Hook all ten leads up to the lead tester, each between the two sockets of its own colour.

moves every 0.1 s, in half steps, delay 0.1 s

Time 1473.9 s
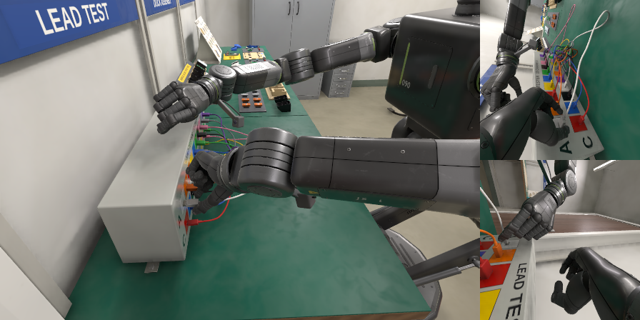C534 R457557359423540451525449418006t517532606i518562608m506543574r490540566l479539559e543551456 L478583339437578499507504400013t515473624i515433626m507457571r490459562l478460556e579531289

L520498502493504504500t500499500m499500502r500500502e510490493
L513498502
L507496502m500500502r500500501l501500501
Lr500501501
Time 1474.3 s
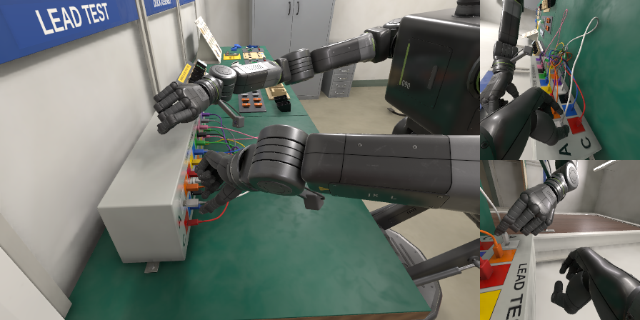C534 R457557359423540451525449418006t517532606i518562608m506543574r490540566l479539559e543551456 L481583339435576497504500400012t515472624i515434626m506457573r490459565l478460558e581530288

hold
L503498503r500501501l500501501
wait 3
L500496500t500495500i500506500
L499494498
Lt500495500i501507500
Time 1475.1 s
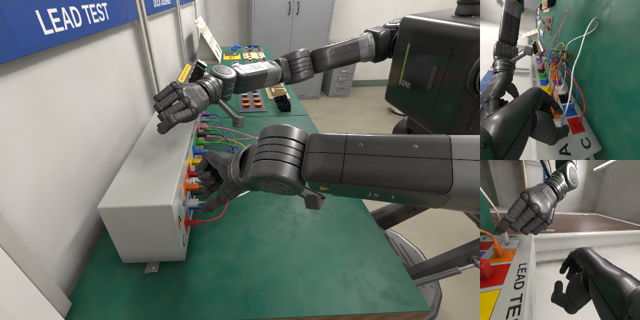C534 R457557359423540451525449418006t517532606i518562608m506543574r490540566l479539559e543551456 L481583339436576497504500400011t515471624i515435626m506457574r490460566l478461560e581530288

Lt500495500i501507500
Lt500496500i501507500
Lt500496500i501507499
Lt500495500i501507499
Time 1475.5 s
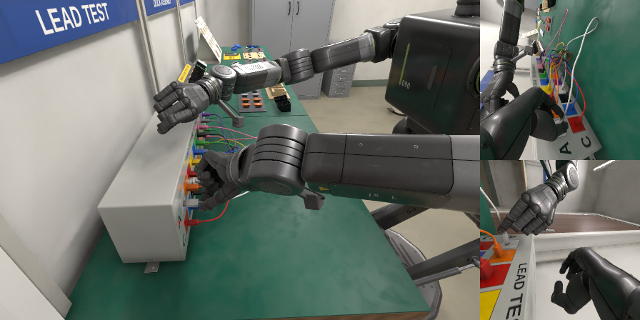C534 R457557359423540451525449418006t517532606i518562608m506543574r490540566l479539559e543551456 L481583339436576497504500400000t515465625i516444626m506457574r490460566l478461560e581530288

Lt500495500i501506499
L498496501t500495500i501505499
L494496502t500493499i501506498
L490498501i500503499
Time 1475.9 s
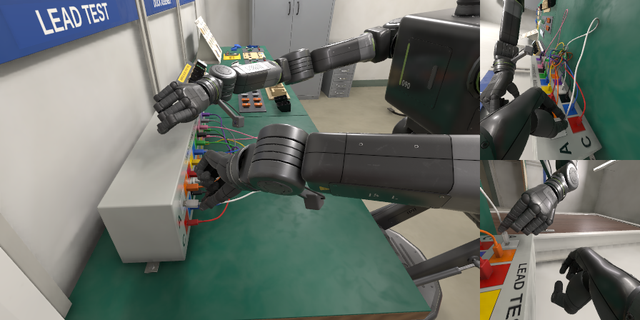C534 R457557359423540451525449418006t517532606i518562608m506543574r490540566l479539559e543551456 L481583339436576497504500400000t516462625i517447626m506457574r490460566l478461560e581530288

L488498502500500500500t500489496i501510496m500500499r500499499l501500499
L486496502t501482493i503518493m500500497r500500497l501500497
L484494501t502477490i504523490
L484494501i504521491m500500497r500500497l501500497
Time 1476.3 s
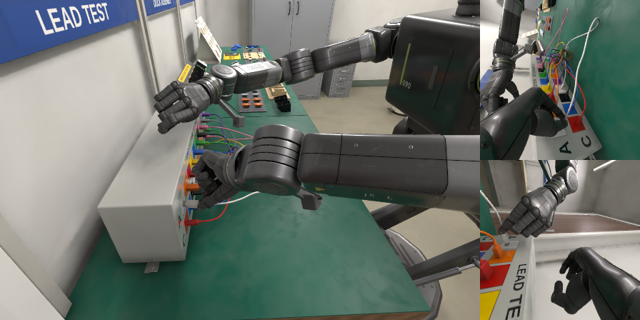C534 R458557359423540451525449418006t517532606i518562608m506543574r490540566l479539559e543551456 L480583338436577498504500400000t515461625i517449625m506457573r490460565l479461559e580530289

L483494499m500500497r500500497l501500497
L482496497i504520491m500500497r500500497
L482496495t502475490m500500497r500500497l500500498
L482498497i504520490m500500497r500500497l500500498
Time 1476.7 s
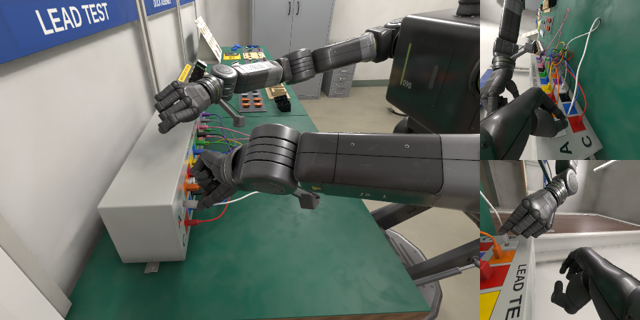C534 R458556359423540451525449418006t517532606i518562608m506543574r490540566l479539559e543551455 L480583339437578498504500400000t516462625i517451625m506457570r490460561l479461555e579531290

hold
L481496499m500500497r500499498l500499498
L482496501
L482494501
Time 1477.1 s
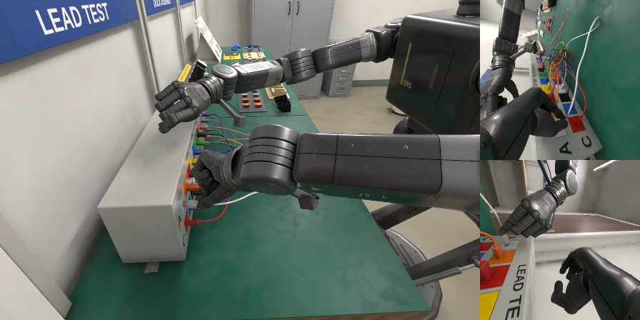C534 R458556359423540451525449418006t517532606i518562608m506543574r490540566l479539559e543551455 L480583339437578498504500400000t516462625i517450625m506456565r491460558l479460552e579531290

L481492499m500499498r499499499l500499499
L480492498
L480494496
Lr500498499l500499500
L480494498
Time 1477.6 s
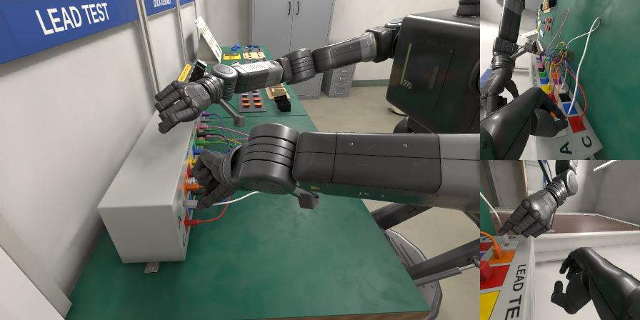C534 R458556359422540451525449418006t517532606i518562608m506543574r490540566l479539559e543551455 L480583339437578498503500400000t516462625i517450625m506455563r490459557l478459551e579531290

hold
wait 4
L485494500
L490494503
L492494502
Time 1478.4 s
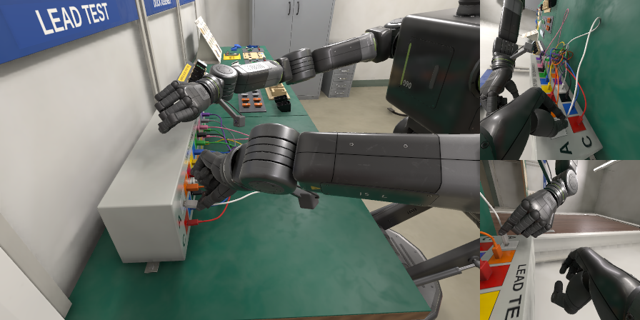C534 R458556359423540451525449418006t517532606i518562608m506543574r490540566l479539559e543551455 L480583339437578498504500400000t516462625i517450625m506455563r490457556l478458551e579531290

L495492504
L493492504
L489492503
L487492504
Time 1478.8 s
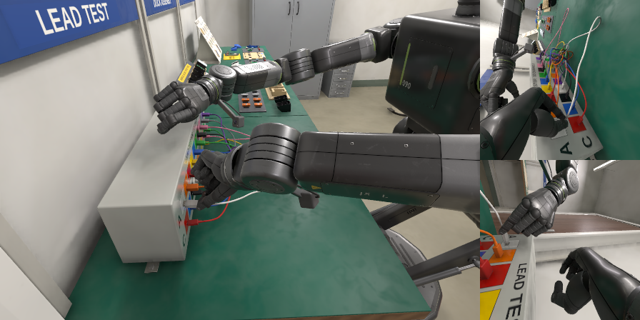C534 R457557359423540451525449418006t517532606i518562608m506543574r490540566l479539559e543551455 L480583339437577497504500400000t516462625i517450625m506455563r490457556l478458551e579530289

L485492505
L483492505
hold
L482492501
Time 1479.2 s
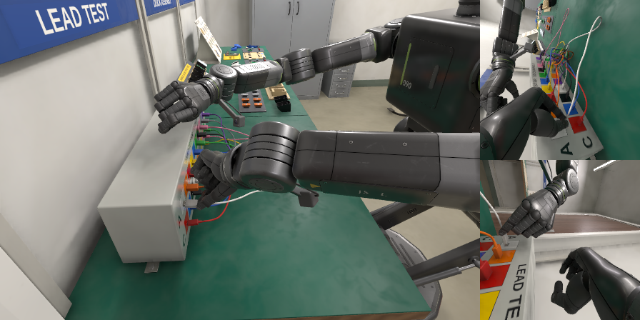C534 R458556359423540451525449418006t517532606i518562608m506543574r490540566l479539559e543551455 L479583339437578497504500400000t517462625i517450625m506455563r490457556l478458551e579530290

hold
L484494501
hold
L488496502
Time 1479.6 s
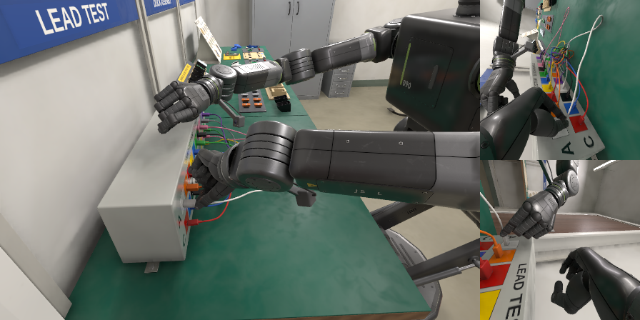C534 R458557359423540451525449418006t517532606i518562608m506543574r490540566l479539559e543551456 L479583339437578497504500400000t517462625i517450625m506455563r490457556l478458551e578530290

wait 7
L485496500
hold
L484496503
L484496501
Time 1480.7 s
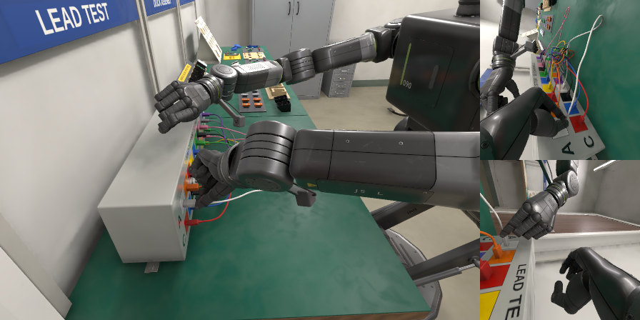C534 R458556359423540451525449418006t517532606i518562608m506543574r490540566l479539559e543551455 L478583339437578497504500400000t518462625i517450625m506455563r490457556l478458551e578531290

L483498499
L483498499
hold
L482498501
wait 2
L481498499
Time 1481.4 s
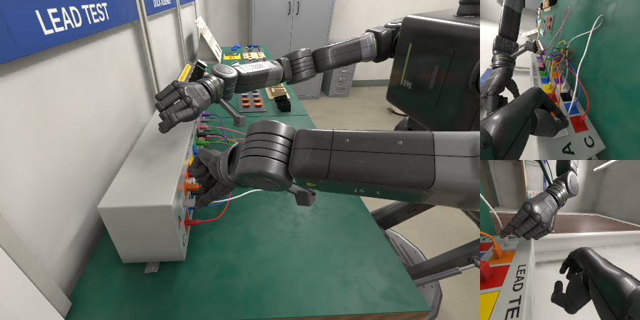C534 R458556359422540451525449418006t517532606i518562608m506543574r490540566l479539559e543551455 L478583339437578497504500400000t518462625i517450625m506455563r490457556l478458551e578531291

L483498499
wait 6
L484500501
hold
L484502503e492498507
hold
L482504503
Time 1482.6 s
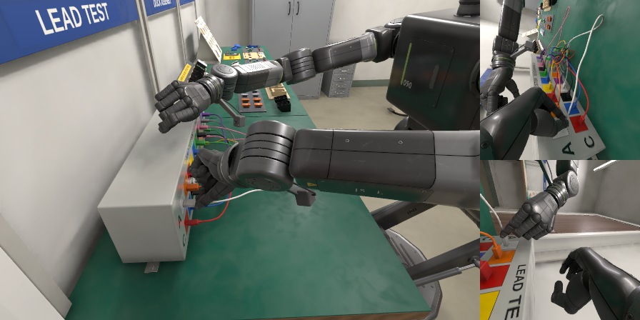C534 R458556359422540451525449418006t517532606i518562608m506543574r490540566l479539559e543551455 L478583339437577497504500400000t518462625i517450625m506455563r490457556l478458551e578530291

L482504501
L483504499
L482502497
hold
L481500499
L480500502
L480502504
hold
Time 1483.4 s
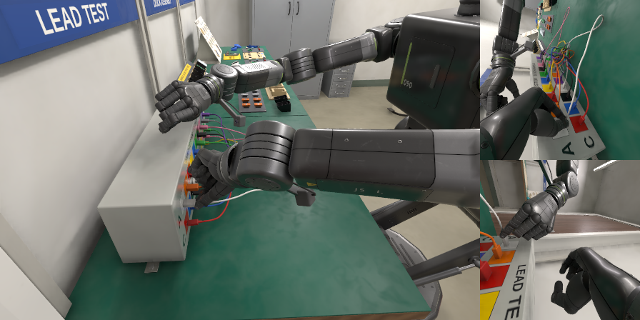C534 R458556359422540451525449418006t517532606i518562608m506543574r490540566l479539559e544551455 L478583339437578497504500400000t518462625i517450625m506455563r490457556l478458551e578530291

L482502501
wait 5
L491500497t499478492i503518492m500500501
L500500494t498491496i501504497m500501505r500502503l501501503
L503500495t497507499i498488500m500499507r500502507l501503505
L505500496t497513499i498483500m500499508r500501505l500502504
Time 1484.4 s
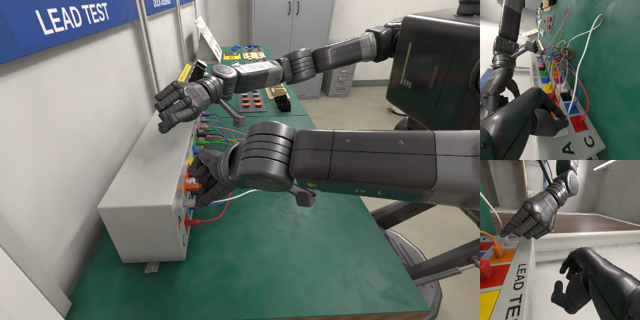C534 R458557359423540451525449418006t517532606i518562608m506543574r490540566l479539559e544551455 L478583339436577497504500400000t518461625i518449625m506456565r490458557l478459552e578530290

L506496500t497515500i498483500m500499504r500500503l500501503
L513494502t498511500i498487500m500500502r500500502
L528484504t499503500i499497500m500501501l501500502
L545476505t500499500i500501500r500500502
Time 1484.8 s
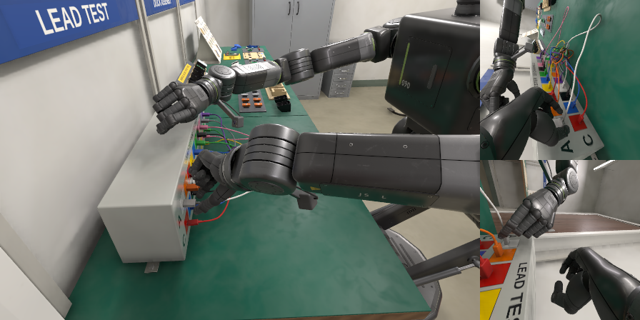C534 R457557359423540451525449418006t517532606i518562608m506543574r490540566l479539559e543551456 L479583338436577497504500400017t515475624i515431625m506455572r490459562l478461557e580530289

L561464507501500502500m500501501r500500502l500500502
L569460506499500504500i500502500m500500502r500500502l500500502e554476471
L567460507499500504500m500500502
L559466509499502504500r500501501
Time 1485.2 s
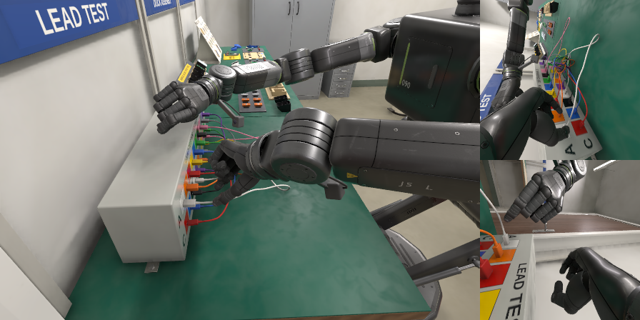C534 R457557359423540451525449418006t517532606i518562608m506543574r490540566l479539559e544551456 L490577339435576497504500400015t515474624i515432625m506456573r490459565l478461559e589527284

L538482507
hold
hold
hold
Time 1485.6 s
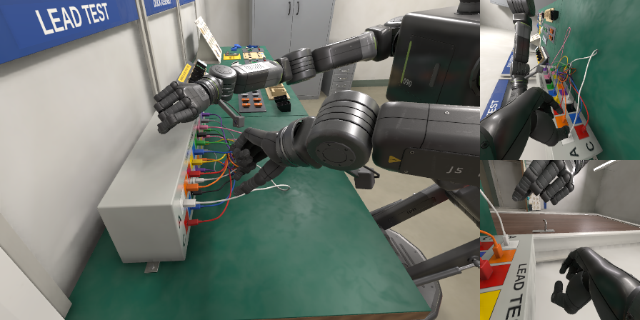C534 R457557359423540451525449418006t517532606i518562608m506543574r490540566l479539559e544551455 L498573340433574497504500400015t515474624i515432625m506456574r490460566l479461560e596525281

L502496501
R507496508501500504500
R514494519502500512500
R523494533502498520500
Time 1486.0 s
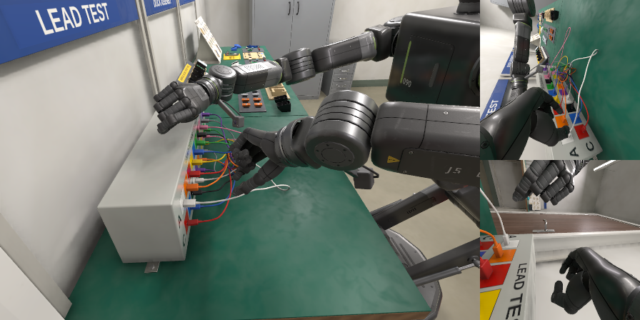C534 R458557359422540451526449418006t517532606i518562608m506543574r490540566l479539559e544551456 L497573340433574498503500400015t515474624i515432625m506456574r490460566l479461560e596525281

R528492544504498526500
R532490549505500532500
R533490548506500534500
R534490550506498534500e512538561
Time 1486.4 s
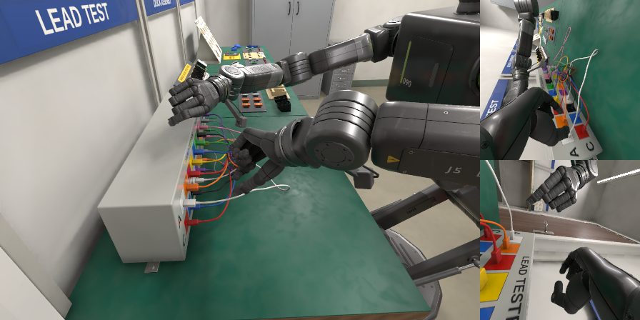C534 R462555366417528452534457417006t517532606i518562608m506543574r490540566l479539559e545557467 L497573340433574498503500400015t515474624i515432625m506456574r490460566l479461560e596525281

R534488550506498534500 L502498501
R532490549506498534500
R530488545505498530500
R526492538504500526500
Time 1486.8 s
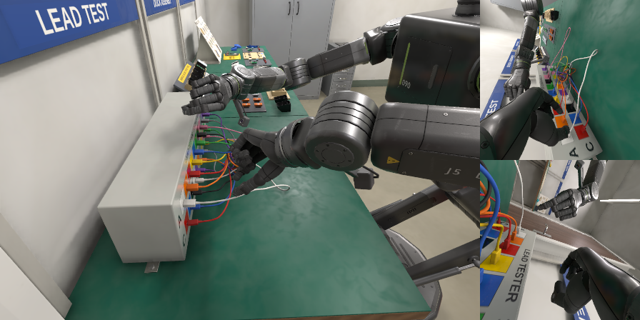C534 R467553375413512452542468415006t517532606i518562608m506543574r490540566l479539559e548564479 L497573340433575498503500400015t515474624i515432625m506456574r490460566l479461560e596526281

R519494528501500518500
R512496517502500512500
hold
R503498503
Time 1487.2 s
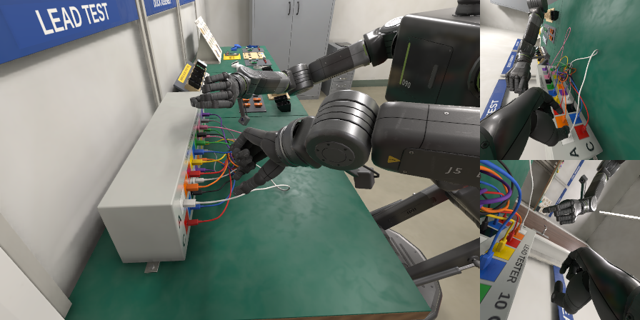C534 R472552382412499452547477415006t517532606i518562608m506543574r490540566l479539559e551570484 L497573340433574498503500400015t515474624i515432625m506456574r490460566l479461560e596526280

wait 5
R501498502
hold
hold
R502498501
hold
hold
R500498529
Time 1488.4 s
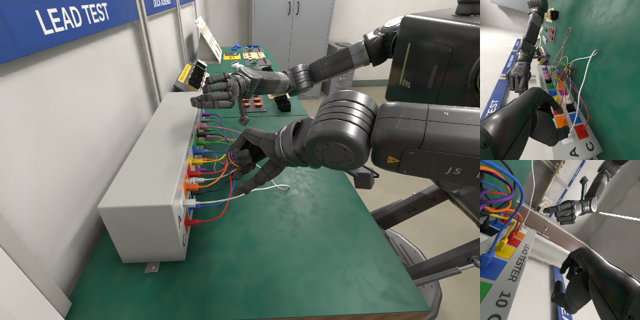C534 R472552382412498452547478415006t517532606i518562608m506543574r490540566l479539559e552571484 L497573340433574498503500400015t515474624i515432625m506456574r490460566l479461560e596526281

R500500561e514506540
R499502592e524510558
R500502604e529512562
R499502607e533514559
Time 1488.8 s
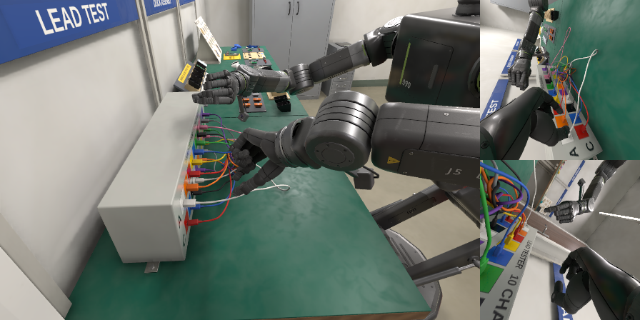C534 R471552389412498452547478415006t517532606i518562608m506543574r490540566l479539559e554572490 L497573340433574498503500400015t515474624i515432625m506456574r490460566l479461560e596526281

R499502599e531516547
R498500578e526518530
R500500554
R500500529
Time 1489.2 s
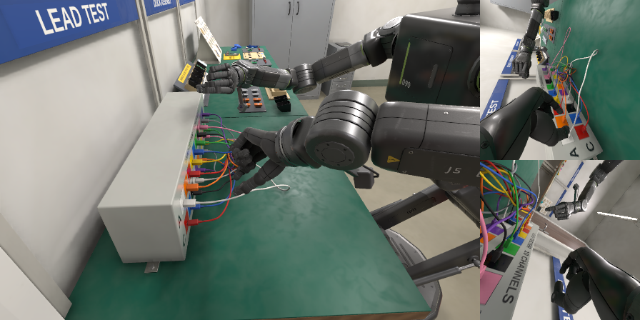C534 R471553411412498452547478415006t517532606i518562608m506543574r490540566l479539559e560575501 L497573340433574498503500400015t515474624i515432625m506456574r490460566l479461560e596526280

hold
R501498504
hold
hold
R496502522498502494500
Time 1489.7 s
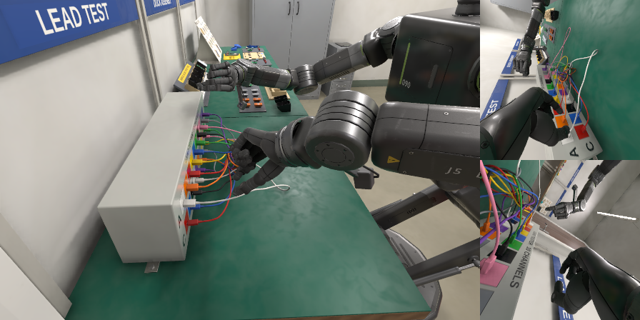C534 R471553414412498452547478415006t517532606i518562608m506543574r490540566l479539559e562576502 L497573340433574498504500400015t515474624i515432625m506456574r490460566l479461560e596526280

R489508547497504489500
R480514573495506483500
R477518584492508481500
R476518593492508480500e516490533
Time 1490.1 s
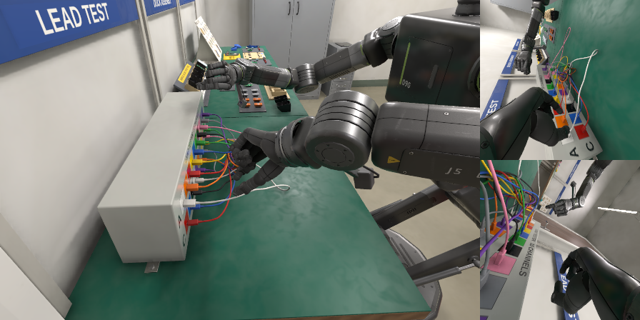C534 R468555422411503454544473414006t517532606i518562608m506543574r490540566l479539559e563575505 L497573340433574498503500400015t515474624i515432625m506456574r490460566l479461560e596526280

R475520595491508478500e514486533
R473518596493510477500
R475520595493510477500
R475518595493510477500
